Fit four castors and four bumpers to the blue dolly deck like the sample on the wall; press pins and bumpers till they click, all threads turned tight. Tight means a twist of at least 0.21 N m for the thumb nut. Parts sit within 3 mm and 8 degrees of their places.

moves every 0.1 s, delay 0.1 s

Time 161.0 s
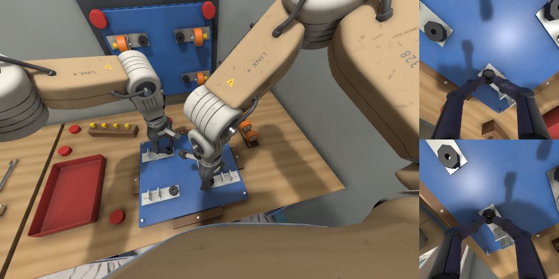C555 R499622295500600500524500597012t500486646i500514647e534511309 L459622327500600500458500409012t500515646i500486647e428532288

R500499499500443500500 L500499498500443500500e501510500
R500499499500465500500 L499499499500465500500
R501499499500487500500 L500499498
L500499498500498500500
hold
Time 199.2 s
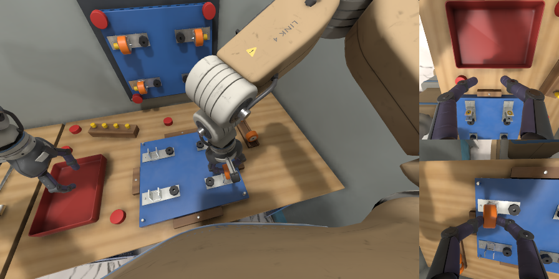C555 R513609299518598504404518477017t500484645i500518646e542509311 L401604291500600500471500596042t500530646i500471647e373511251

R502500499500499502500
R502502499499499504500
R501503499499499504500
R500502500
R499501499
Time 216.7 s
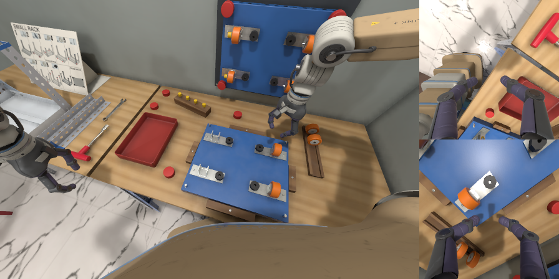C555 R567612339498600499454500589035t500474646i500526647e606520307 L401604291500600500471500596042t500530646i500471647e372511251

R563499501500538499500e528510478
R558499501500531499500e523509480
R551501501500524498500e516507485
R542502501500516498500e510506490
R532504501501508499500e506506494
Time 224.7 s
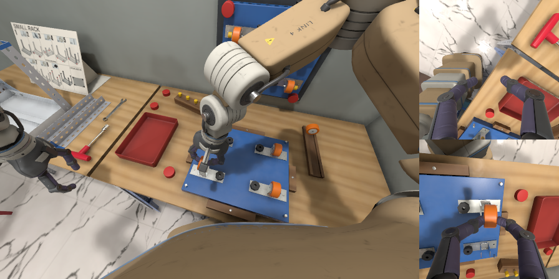C555 R495608305483598505406482530017t500485644i500519646e553514317 L401604291500600500471500596042t500530646i500471647e373511251

hold
hold
R503501498501499502500
R504503497502498504500
R504503497
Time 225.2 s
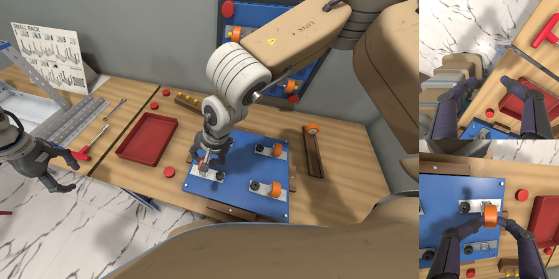C555 R496609305482598505406481529017t500485644i500519646e554515317 L401604291500600500471500596042t500530646i500471647e373511251

R503502498
R503501498
R503501498
R502501499499500498500
R500502500499500496500
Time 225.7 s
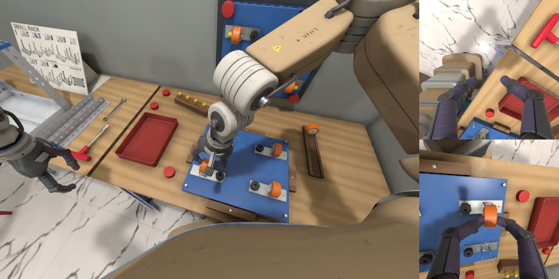C555 R497610304479598506407478528017t500485644i500519646e555516318 L401604291500600500471500596042t500530646i500471647e373511251

R499503500499500494500
R499503500498500494500
R500501499499500496500
hold
R502499499
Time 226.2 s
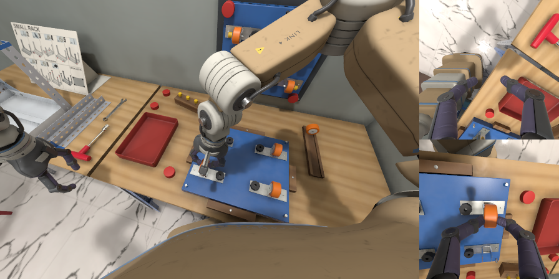C555 R496612304487599504405486528017t500485644i500519646e550517317 L401604291500600500471500596042t500530646i500471647e373511251

hold
R501500499499500499500
R500503500499500497500
R499507500499500494500
R499509500498500494500
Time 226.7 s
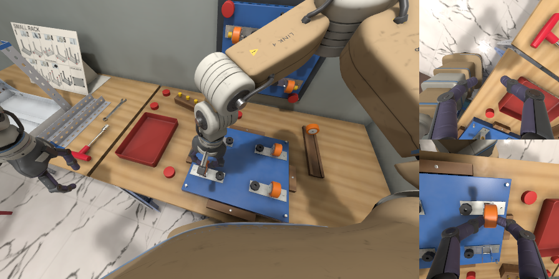C555 R495613305490599503405489529017t500485644i500519646e548517316 L401604291500600500471500596042t500530646i500471647e373511251

R499510499499500496500
R501508499499500498500
R501506500500500499500i500443450e494501498
R501505499500500499500e494501498
R501503499
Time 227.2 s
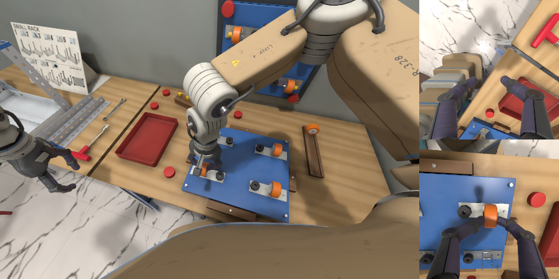C555 R495618305496600501404496529017t500485644i500519646e543520315 L401604291500600500471500596042t500530646i500471647e373511251

hold
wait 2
Rt500520490i500464481
R502498499t500499500i500499500
R502497499t500498500i500502500
R502495499t500497500i500503500
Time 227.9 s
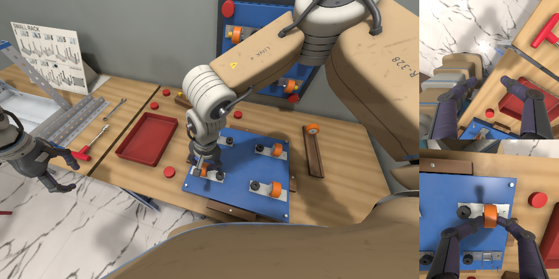C555 R495618305496600501404496529021t500483645i500521647e542520315 L401604291500600500471500596042t500530646i500471647e373511251

R503488500t500494500i500504499
R506480501500502500500t500492501i500504500
R519481507500505500500t500494501
R534487514500509500500i500501500
R546493519499513500500
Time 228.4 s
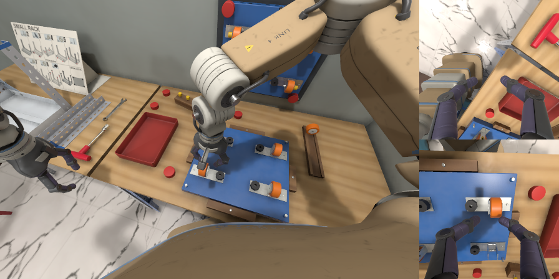C555 R500612307496600501406496534034t500475645i500526646e548516316 L401604291500600500471500596042t500530646i500471647e373511252

R554496522499516499500e551497506
R557498523499520499500e554498502
R556499522499522499500e554501498
R558499523499524499500e555504494
R559498524499525499500e553505490
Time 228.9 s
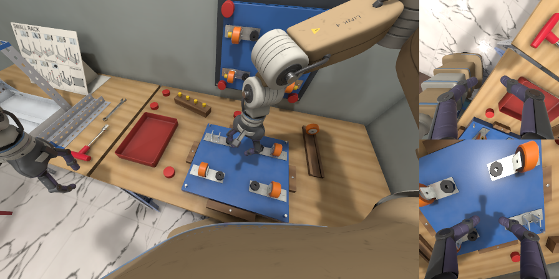C555 R529610319497600501423497564034t500475646i500526646e575515317 L401604291500600500471500596042t500530646i500471647e373511251

R557499523500525499500e546505487
R556500523500526499500e541506485
R557499524500527499500e539506483
R556498523500526498500e532507484
R558498524500526498500e528507484
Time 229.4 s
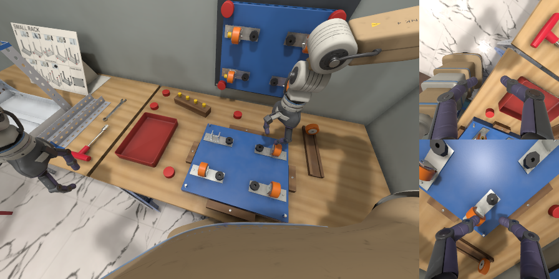C555 R559611332498600500462499593034t500475646i500526646e602518309 L401604291500600500471500596042t500530646i500471647e372511251

R557499524500525499500e522507486
R555499523500523499500e516505489
R554498523500521498500
R549498521501518498500
R545499519501515499500
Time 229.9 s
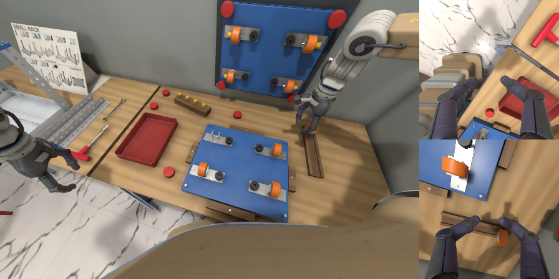C555 R587611344499600499501501600034t500475646i500526646e614521302 L401604291500600500471500596042t500530646i500471647e372511251

R541500517501512499500
R537501516501509498500
R531505514501506498500
R524508511501503499500
R513510506
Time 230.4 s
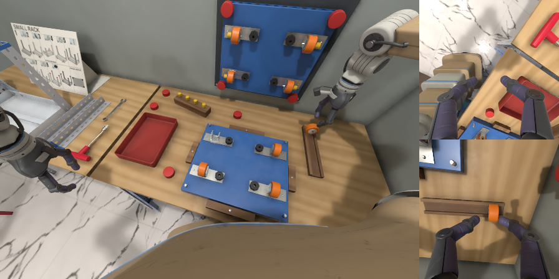C555 R610613353500600500523500597034t500475646i500526646e614524302 L401604291500600500471500596042t500530646i500471647e372511251

R506510502
R501506499500500499500
hold
R498498499
hold
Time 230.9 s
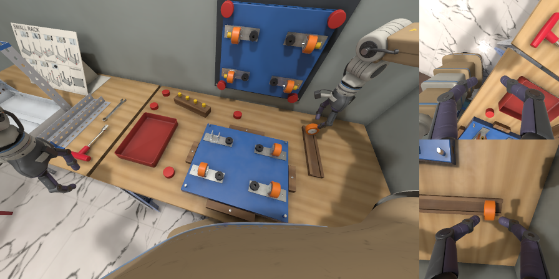C555 R613617355501600500524500597034t500475646i500526646e612527304 L401604291500600500471500596042t500530646i500471647e372511251

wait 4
R498498498
hold
hold
hold
R499503499501500501500
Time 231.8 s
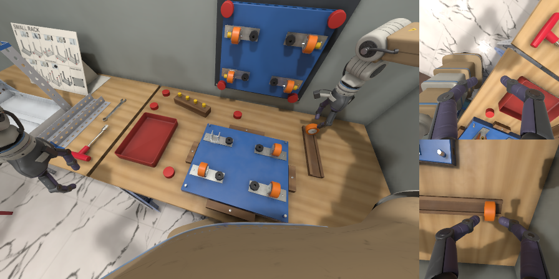C555 R612617355501600500524500597034t500475646i500526646e612527304 L401604291500600500471500596042t500530646i500471647e372511251

R499508499
R499511498e498511503
R499510499e499512503
R500508499
R500505498
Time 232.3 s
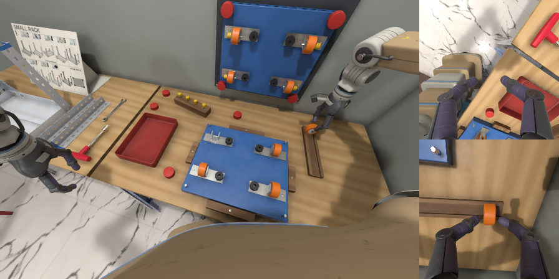C555 R612622355500600500524500597034t500475646i500526646e613531304 L401604291500600500471500596042t500530646i500471647e372511251

R499502498
hold
hold
hold
Rt500504500i500496500
hold
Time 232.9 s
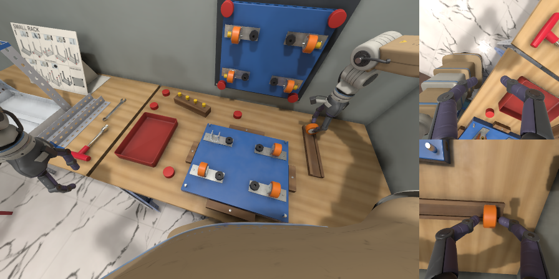C555 R612623355500600500524500597034t500475646i500526646e613532304 L401603291500600500471500596042t500530646i500471647e372511251

Rt500504500i500496500
Rt500504500i500496500
Ri500496500
Rt500504500i500496500
Rt500506498i500490497
Rt500523489i500466482
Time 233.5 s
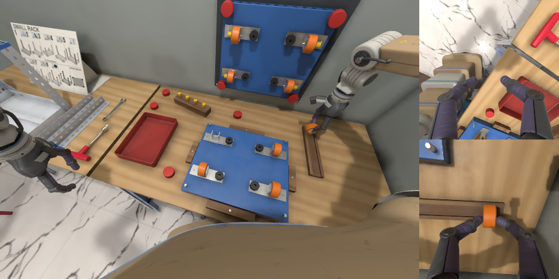C555 R612623355500600500524500597022t500481646i500520647e613532304 L401603291500600500471500596042t500530646i500471647e372511251

Rt500537477i500449462
Rt500540472i500446454
R499493499t500540472
R499486499t500539473
R492482498500498500500
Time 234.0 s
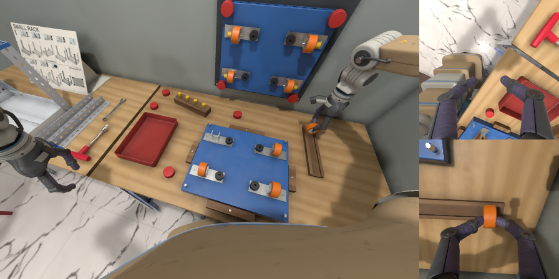C555 R612623355500600500524500597017t500484644i500518645e613531304 L401603291500600500471500596042t500530646i500471647e372511251

R480482495500494501500
R465485494500489501500
R454487493501484502500
R445489492501479502500
R439490491501475503500e487491509
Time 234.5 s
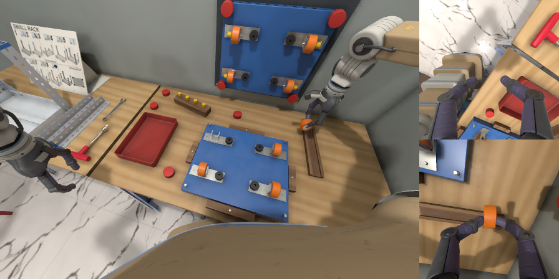C555 R599615353498600501508499600017t500484644i500518645e613527303 L401603291500600500471500596042t500530646i500471647e372511251

R436490491502471504500e482491512
R435490490502468504500e479490513
R437490490503467504500
R436490490504466503500
R437490491504467503500
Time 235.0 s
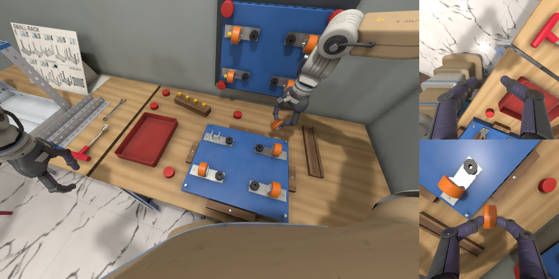C555 R565611349492600503455494589017t500484644i500518645e604522309 L401604291500600500471500596042t500530646i500471647e372511251

R436490491504468503500
R436490491504470503500e461493514
R438491491504473503500e459490511
R440491491504476503500
R447492492504481502500
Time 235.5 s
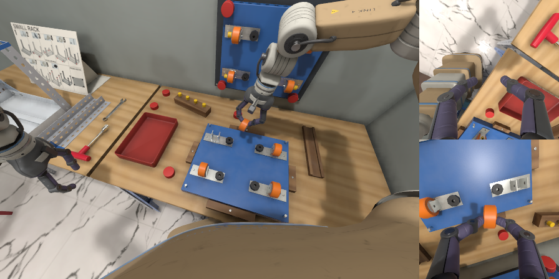C555 R530606345486599504414486550017t500484644i500518645e585518316 L401604291500600500471500596042t500530646i500471647e372511251

R456495493503487502500
R463499495502493501500
R475504496501497501500
R487508497
R497508498
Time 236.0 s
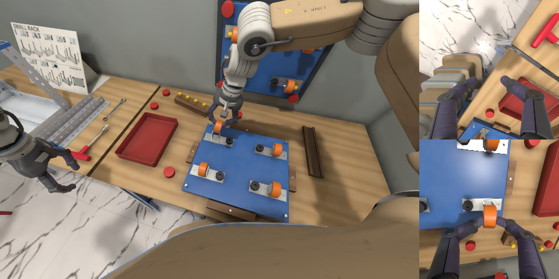C555 R508606342483598505406482529017t500484644i500518645e568518319 L401604291500600500471500596042t500530646i500471647e373511251

R501504499
hold
hold
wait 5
R502499499
R503499500
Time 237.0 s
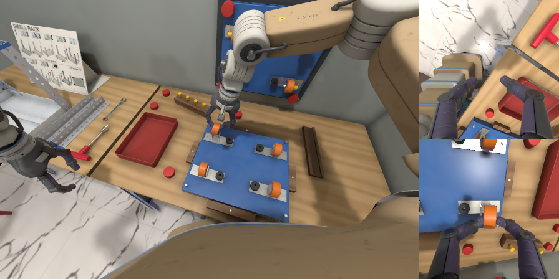C555 R507608342482598505406482529017t500484644i500518645e567520319 L401604291500600500471500596042t500530646i500471647e373511251

hold
R502499499
hold
hold
R502501498500499502500
R503503498501499503500
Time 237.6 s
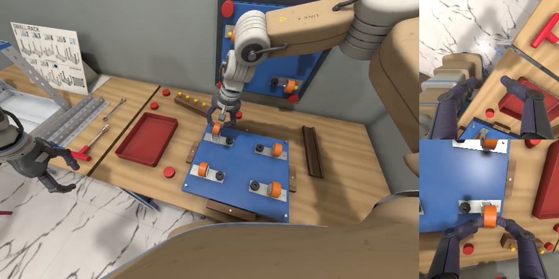C555 R507608342482598505406482529017t500484644i500518645e567520319 L401604291500600500471500596042t500530646i500471647e373511251

R504503498501499503500
R503502498
R503501498
R502501498
R501501499500500498500
